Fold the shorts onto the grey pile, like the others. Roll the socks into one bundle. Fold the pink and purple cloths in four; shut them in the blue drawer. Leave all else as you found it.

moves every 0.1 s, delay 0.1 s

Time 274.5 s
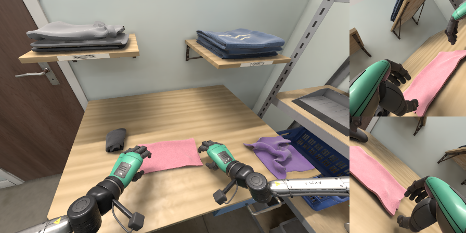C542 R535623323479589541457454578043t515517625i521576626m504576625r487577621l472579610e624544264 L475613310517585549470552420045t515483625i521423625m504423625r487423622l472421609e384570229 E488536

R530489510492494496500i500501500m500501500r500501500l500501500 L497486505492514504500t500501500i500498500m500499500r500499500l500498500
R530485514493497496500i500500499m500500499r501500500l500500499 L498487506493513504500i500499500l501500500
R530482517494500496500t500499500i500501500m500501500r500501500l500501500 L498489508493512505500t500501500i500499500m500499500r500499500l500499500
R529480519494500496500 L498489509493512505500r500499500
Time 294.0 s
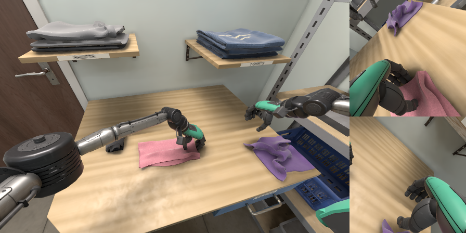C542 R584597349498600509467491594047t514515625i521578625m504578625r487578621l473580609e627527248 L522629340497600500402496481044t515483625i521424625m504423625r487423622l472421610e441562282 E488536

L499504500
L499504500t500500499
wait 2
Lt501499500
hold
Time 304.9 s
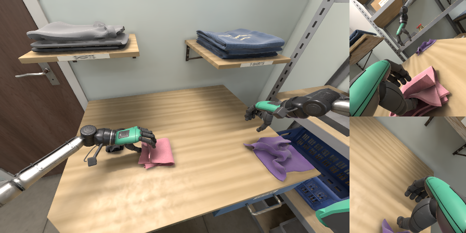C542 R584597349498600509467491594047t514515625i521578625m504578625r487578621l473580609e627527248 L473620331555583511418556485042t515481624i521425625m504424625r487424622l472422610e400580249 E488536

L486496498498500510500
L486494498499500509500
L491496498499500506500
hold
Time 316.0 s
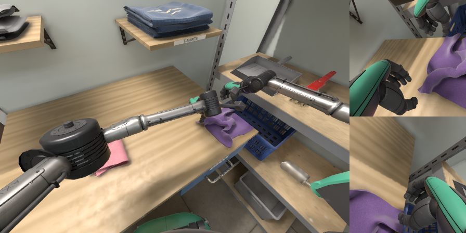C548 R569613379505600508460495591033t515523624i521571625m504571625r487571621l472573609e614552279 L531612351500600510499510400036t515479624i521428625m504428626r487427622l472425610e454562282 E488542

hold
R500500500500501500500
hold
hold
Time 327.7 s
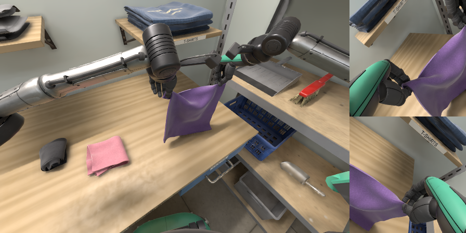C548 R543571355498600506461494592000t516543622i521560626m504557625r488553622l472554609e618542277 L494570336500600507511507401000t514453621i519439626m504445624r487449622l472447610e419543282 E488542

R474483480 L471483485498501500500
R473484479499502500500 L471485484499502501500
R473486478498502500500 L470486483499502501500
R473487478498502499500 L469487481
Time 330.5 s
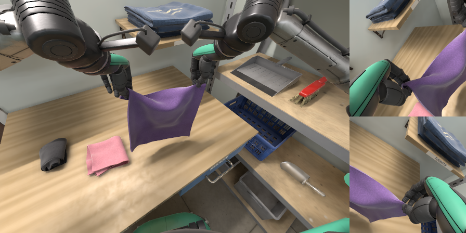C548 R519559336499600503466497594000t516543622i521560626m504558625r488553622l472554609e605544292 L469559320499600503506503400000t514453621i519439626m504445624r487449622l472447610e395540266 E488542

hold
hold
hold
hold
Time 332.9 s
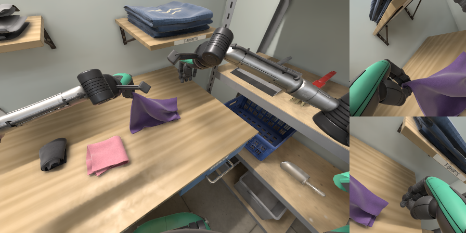C548 R511575362494598517467482593000t514560616i522547622m504551623r488550622l472552609e597552297 L459586350498595531506531405000t514453621i519439626m504445625r487449622l472447610e393554260 E488542

R505519482497500499500i499491496r500501500 L506520482
R505518482496500499500t505509494m502495498r500501500l500501500 L506518482
R506518482496500499500 L506517481e497506494
R506518481496500499500t504507496i498493496m501496498 L506518480e497505494
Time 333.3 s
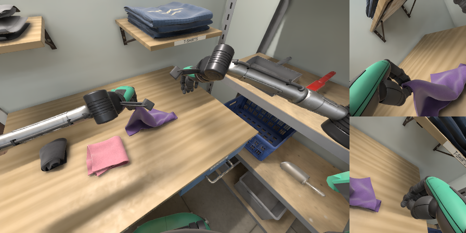C548 R514584354495599513467486593000t515560616i522547622m504551623r488551622l472553609e602554292 L462594341498595531506531405000t514453621i519439626m504445625r487449622l472447610e392558256 E488542

R506517480496500499500t502499501i499497498m500498499 L505517480
R506517480496500498500t500491506i500502500m500500501 L506517480
R506517481496500498500t500483508i500506501m500503501 L506517480
R506517481497500499500t499483508i500506502m500502502 L506517480
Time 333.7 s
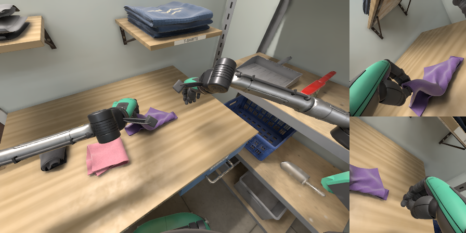C548 R516590347497600508467491594000t514559617i522549622m504552624r488551622l472553609e605555289 L464600334498595531506531405000t514453621i519439626m504445625r487449622l472447610e391560254 E488542

R505517481497500499500t499483507i501504502 L506517481
R506518480497500499500t498483506m500501501 L506517481
R506517481497500499500 L506517481
R506517481t498484505i501503502 L505516481
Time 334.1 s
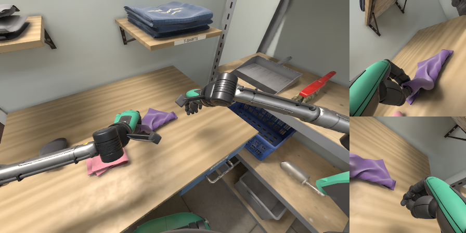C548 R518597339498600504467495594000t514558617i523550623m503552625r488551622l472553609e608555286 L466607327498595531506531405000t514453621i519439626m504445625r487449622l472447610e391564251 E488542

R504514484498500500500t497485506i502504503 L505513484
Rt497485505
L501502498
R500500500
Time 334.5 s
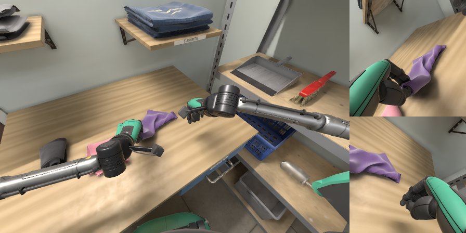C548 R520602334499600502467497594000t514557617i524550624m503551624r488551622l472553609e610556283 L468612322498595531506531405000t514453621i519439626m504445625r487449622l472447610e391567249 E488542

Rt496486505i502504502
hold
R500499500t495486504
R499499501t495486504i503504501
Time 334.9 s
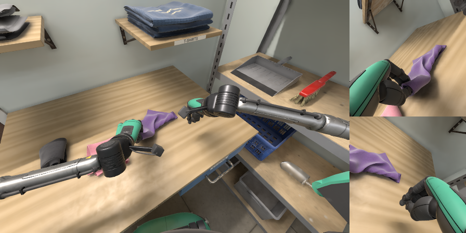C548 R520602334499600502467497594000t515556617i525550625m504550624r488551622l472553609e611556283 L468612322498595531506531405000t514453621i519439626m504445625r487449622l472447610e392567249 E488542

R496500506501497500500t495484505i502505502m499504502r500501500l500501500
R492501513502494501500t495480505i502509502m500508502r500505500l500505500
R485503523503490502500t494479505i501510502m500509502r500508500l500507500
R479504530504486502500t498488502i499505500l500506500
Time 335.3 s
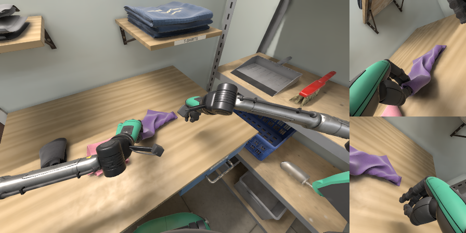C548 R518602337498600504462496592001t511540621i527556627m503555626r488554621l472556609e609556284 L468612322498595531506531405000t514453621i519439626m504445625r487449622l472447610e392567249 E488542

R474506534504483502500t501491502i500510501m500507500r500509500l500507500
R472507534505482502500t502498501i499507500m500503499r500503500l500504500
R471508533505482503500t502494501i499510500m500507500r500507500l500508500
R470508532504482503500t502500501i499504499m500501500r500501500l500502500
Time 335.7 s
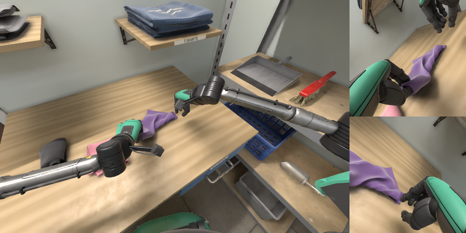C548 R507605351494599508442490581016t511530623i525560628m503562625r488562621l472564609e602560289 L468612322498595531506531405000t514453621i519439626m504445625r487449622l472447610e392567249 E488542

R469509530503482502500t502495501i499508499m500506500r500506500l500506500
R467511528501483500500t502500501i498501498m500501500r500501500l500501500
R464512526500483499500t501495500i498506498m500506500r500506500l500506500
R462513524500483499500t501499500i498501499m501501500r500501500l500501500
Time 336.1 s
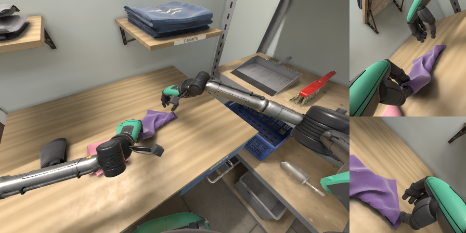C548 R494609363491599508424488564025t514527624i523567626m503566626r488567622l472569609e590563297 L468612322498595531506531405000t514453621i519439626m504445625r487449622l472447610e391567249 E488542

R462514521500483499500t501494500i499506500m501506500r500506500l500506500e454500519
R465514518500485500500t501497500i499502500m500503500r500503500l500503500
R473511513500488500500t501493500i499506499m500507499r500507500l500507500
R482507507500492500500
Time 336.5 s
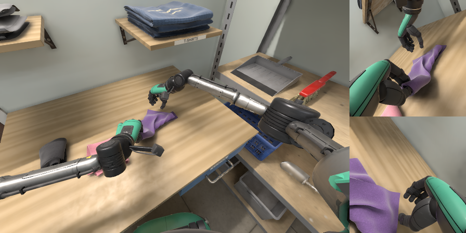C548 R479615370490599505412489546034t515522624i521572626m504572626r488572622l473574609e572563304 L468612322498595531506531405000t514453621i519439626m504445625r487449622l472447610e392567249 E488542

R491502503i500504500m500504500
hold
hold
hold
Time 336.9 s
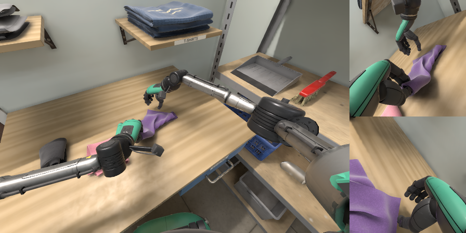C548 R476616372490599504409489541044t515518624i521576626m504576625r488576622l473578609e565564306 L468612322498595531506531405000t514453621i519439626m504445625r487449622l472447610e392567249 E488542

R500501500m500499500
R498502499500499499500
R495505498500497498500t500501500i500499500m500499500r500499500l500499500
R491508496499494497500t500505500i500497500
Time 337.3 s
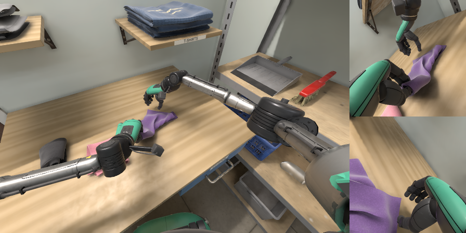C548 R476617372491600504409490540043t515517624i521576626m504576625r488576622l473578609e565564306 L468612322498595531506531405000t514453621i519439626m504445625r487449622l472447610e392567249 E488542

R487512495499491496500t500502500m500498500r500498500l500498500
R487513495498489495500t500503500
R489513496498489495500t500507499i500496499m500497499r500498500l500498500
R492511498499492496500t500501500i500498500m500499500
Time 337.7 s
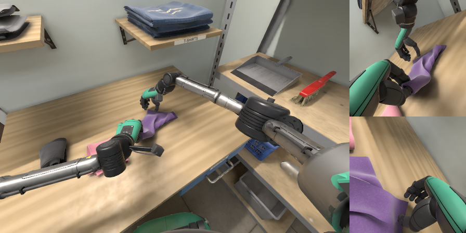C548 R471622370497600501404496528037t515521624i521573626m504574625r488575622l473577609e557564306 L468612322498595531506531405000t514453621i519439627m504445625r487449622l472447610e392567249 E488542

R495510499500494497500t500498500i500501500
R498508499
R499507499i500501500
R500507499
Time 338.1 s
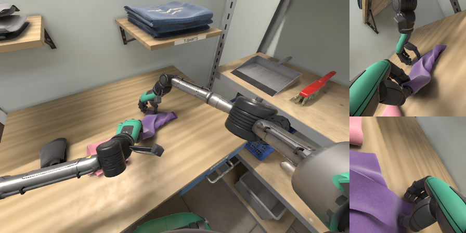C548 R469626369500600500402500521037t515521624i521573625m504573625r488574622l473576609e549564306 L468612322498595531506531405000t514453621i519439627m504445625r487449622l472447610e392567249 E488542

R500506500
R500504500
Rt500500501
hold
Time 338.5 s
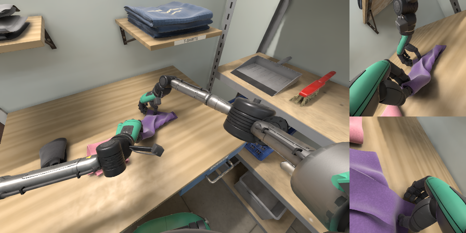C548 R469627369500600501402500521038t515520624i521573625m504573625r488574622l473576609e548564306 L468612322498595531506531405000t514453621i519439627m504445625r487449622l472447610e391567249 E488542

hold
Rt500501500r500496500l500496500
Rt500506499i500497500m500498500r500494500l500494500
Rt500502500i500498500r500499500l500499500
Rt500505500i500498500m500499500r500497500l500497500
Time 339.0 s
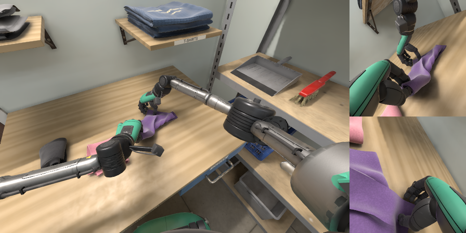C548 R469627369500600501402500521035t515522624i521571625m504572625r488569622l473571609e548564306 L468612322498595531506531405000t514453621i519439627m504445625r487449622l472447610e391567249 E488542

Rt501511498i500496499m500498499
Rt501513497i500495499m500497499r500497500l500497500
Rt501516496i500493498m500496499r500498500l500498500
Ri500495499m500497500r500498500l500498500
Rt500505500m500497500r500498500l500498500
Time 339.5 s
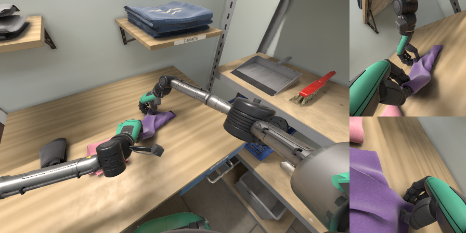C548 R469627369500600501402500521019t516533622i521566624m504569624r488567622l473569609e548565306 L468612322498595531506531405000t514453621i519439627m504445625r487449622l472447610e391567249 E488542

Rt500505499i500497500m500497500r500497500l500497500
Rt500503500i500497500m500497500r500497500l500497500
Rt501506498i500495499m500496499r500497500l500497500
Rt501504499r500497500l500497500
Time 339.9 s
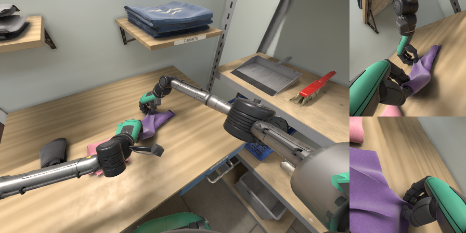C548 R469628369500600501402500521007t516540621i521561624m504564624r488563622l473565609e548565306 L468612322498595531506531405000t514453621i519439627m504445625r487449622l472447610e391567249 E488542

Rt501507498i500495499m500496499r500497500l500497500
hold
Rt502515494i499491497m500495499
Rt502515494i499490497m500495499r500498500l500498500
Rt502519491i499487496m500494498
Rt502520490i500486495m500494498r500498500l500498500
Rt503521490i500485495m501493498r500498500l500498500
Rr500498500
Rt502522489i498484494m500493497r500498500l500498500
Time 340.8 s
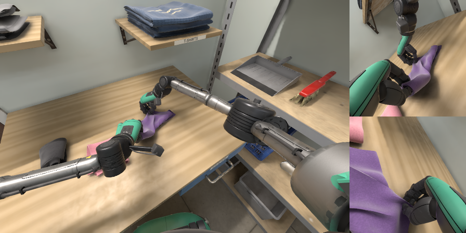C548 R469627369500600501402500522001t516543621i522559625m504559624r488556622l473559609e549565306 L468612322498595531506531405000t514453621i519439627m504445625r487449622l472447610e391567249 E488542

Rt502523489m500492497r500498500l500498500
Ri499483494
hold
Rt503523488i499482493m500491497r500498500l500498500
Rt503524488
Ri498482493
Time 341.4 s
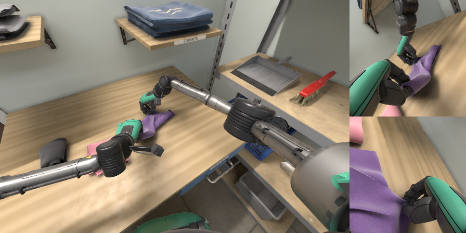C548 R469627369500600501402500521000t516544622i521559625m504558625r488554622l473556609e549565306 L468612322498595531506531405000t514453621i519439627m504445625r487449622l472447610e392567249 E488542

Rr500499500
Rt504525487m501491496r500499500l500499500
Ri499481492
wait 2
R501499499
R502496498500501501500
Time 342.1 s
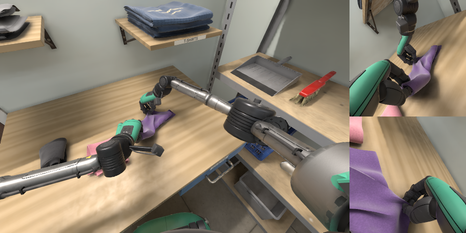C548 R469627369500600501402500522000t516544622i522559625m504558625r488553622l473555609e549565306 L468612322498595531506531405000t514453621i519439627m504445625r487449622l472447610e392567249 E488542

R504490498500502502500
R505484497500503502500
R506480496500503502500
R506480495501503503500e522494502
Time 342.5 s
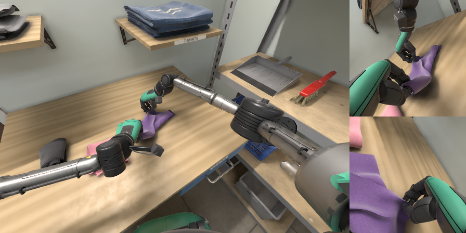C548 R471623368498600501403498524000t516544622i522559625m504558625r488553622l473555609e553565306 L468612322498595531506531405000t514453621i519439627m504445625r487449622l472447610e391567249 E488542

R506480496501504503500e521494501
R506482496500503503500e518495501
R504486497500502502500e512498500
R502491498500501501500
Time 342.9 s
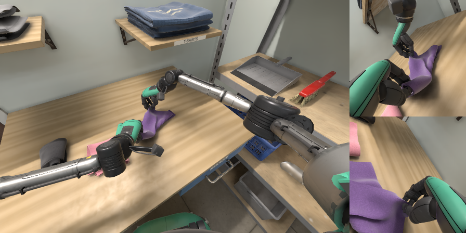C548 R473616367494600502404493529000t516544622i522559625m504558625r488553622l473555609e562563306 L468612322498595531506531405000t514453621i519439627m504445625r487449622l472447610e391567249 E488542

R501495500
R500498500
R500499500
hold
hold
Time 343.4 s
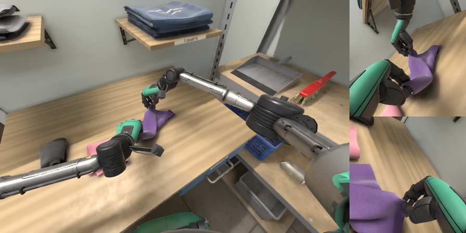C548 R473614366493600502405493529000t516544622i522559625m504558625r488553622l473555609e564562306 L468612322498595531506531405000t514453621i519439627m504445625r487449622l472447610e392567249 E488542

R504496500500502501500 L500497501
R509492500501505501500 L499494502
R517485501501509502500 L498489504
R522479501501511502500 L497485506
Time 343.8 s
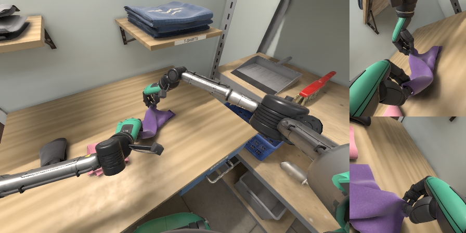C548 R477611366492600503407491535000t516544622i522559625m504558625r488553622l473555609e569562306 L467610323498595531506531405000t514453621i519439627m504445625r487449622l472447610e391567249 E488542

R526475501501513503500 L496482508
R526474500502514503500 L496481509
R526475499502515503500 L495480509
R524474498502515503500 L495480510
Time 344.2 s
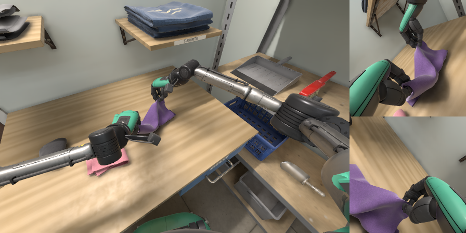C548 R486602367489599507414487550000t516544622i522559625m504558625r488553622l473555609e578560304 L466603326498595531506531405000t514453621i519439627m504445625r487449622l472447610e391564250 E488542

R522474497501514503500 L495480511
R521474495501514503500 L496480511
R520474494501514502500 L496480512e500488508
R520473493501515501500 L497479514
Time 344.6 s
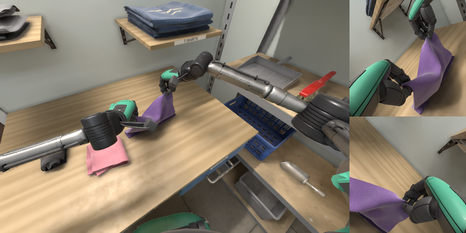C548 R495591366487598512427482566000t515544622i522559625m504558625r488553622l473555609e589557300 L464595330498595531506531405000t514453621i519439627m504445625r487449622l472447610e390561252 E488542

R520472491500515500500e516487494 L498478516
R520472490500515500500 L498477517
R519472489501515500500 L499477519
R518473489501515500500 L500478519
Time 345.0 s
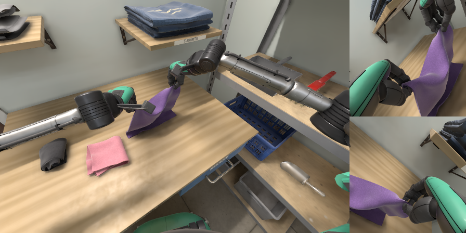C548 R503580363489598516443481580000t515544622i522559625m504558625r488553622l473555609e596552297 L463587337498595531506531405000t514453621i519439627m504445625r487449622l472447610e391557255 E488542

R516474490501515500500r500499500 L500479519
R513476492500514501500 L499480518
R508479495500512500500 L498482516
R505481499500510500500 L497485514
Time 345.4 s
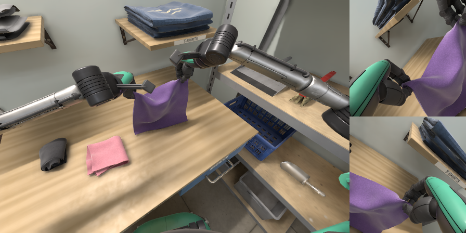C548 R509570359491598519461479589000t515544622i522559625m504558625r488552622l473555609e600549296 L463578344498595531506531405000t514453621i519439627m504445625r487449622l472447610e393554260 E488542

R501484504500506500500 L497488512
R498486508 L497490510
R497490509 L498493507
R498494506 L498496505
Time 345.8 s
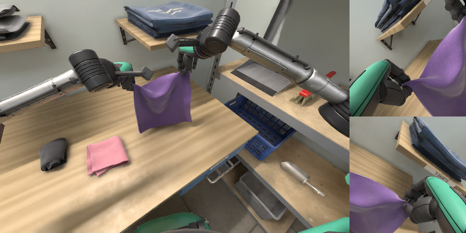C548 R509564361492598520467479592000t515544622i522559625m504558625r488552622l473555609e597547298 L462574349498595531506531405000t514453621i519439627m504445625r487449622l472447610e394552262 E488542

R499497503 L499498502
hold
hold
R500500500
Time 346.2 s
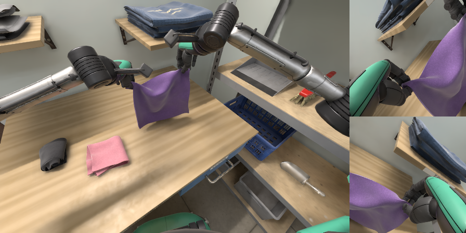C548 R509563362493598520467479592000t515544622i522559625m504558625r488552622l473555609e596547299 L461573350498595531506531405000t514453621i519439627m504445625r487449622l472447610e395551263 E488542

hold
hold
hold
hold
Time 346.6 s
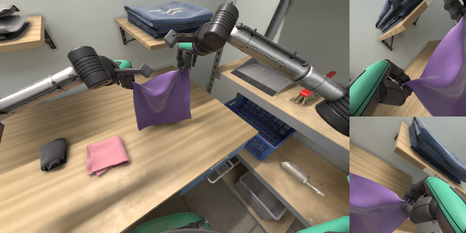C548 R509563362493598520467479592000t515544622i522559625m504558625r488552622l473555609e596547299 L461573350498595531506531405000t514453621i519439627m504445625r487449622l472447610e395551263 E488542

hold
hold
hold
hold
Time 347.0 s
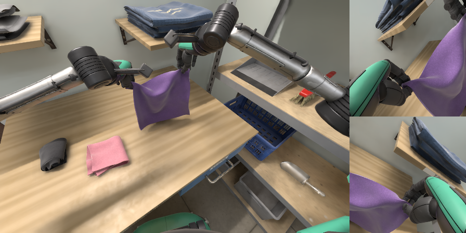C548 R509563362493598520467479592000t515544622i522559625m504558625r488552622l473555609e596547299 L461573350498595531506531405000t514453621i519439627m504445625r487449622l472447610e395551263 E488542

hold
hold
R500502498 L501502498
R501506497 L501506497
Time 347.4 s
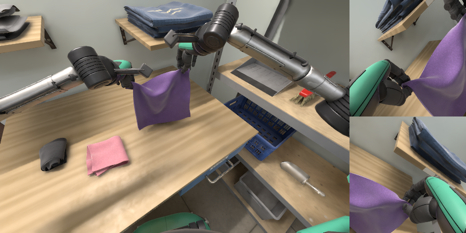C548 R509563362493598520467479592000t515544622i522559625m504558625r488552622l473555609e596547299 L461573350498595531506531405000t514453621i519439627m504445625r487449622l472447610e395551263 E488542

R502511494 L502512494
R503515493 L502516492e498504496
R502517491 L502518491e497504495
R502517492 L502517492
